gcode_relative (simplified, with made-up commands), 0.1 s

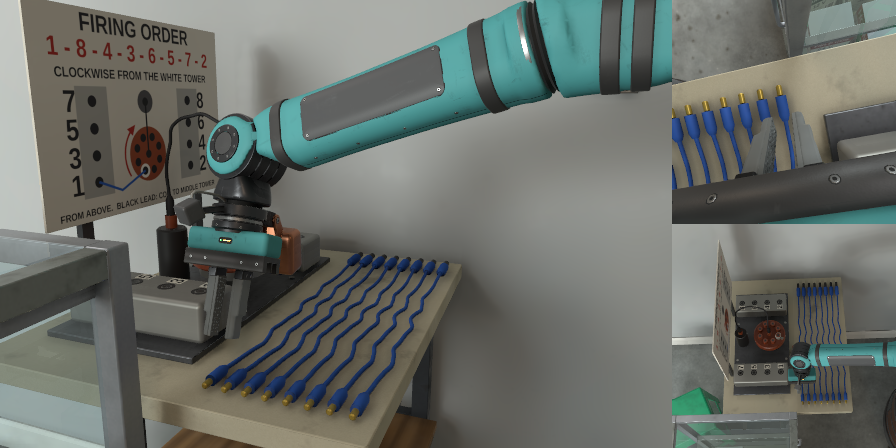R 746 -248 862, 11 32 -94, 96 -29 1, 19. Camera 571 387 1142, 5 -97 -22, -100 -5 0

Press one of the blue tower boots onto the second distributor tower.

G91 G1 X-0.3 Y0.0 Z0.4 A0.3 B-0.1 C-0.2 S19.1
